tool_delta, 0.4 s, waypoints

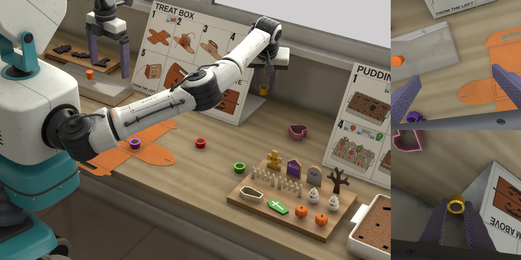R 208 988 1697, 6 91 40, -99 0 13, 30. L -264 966 1782, 0 100 0, 76 0 -65, 128. Base. Camera 1111, 0 56 83, 100 0 0

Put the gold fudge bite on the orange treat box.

R473514427500500499497 B500500500
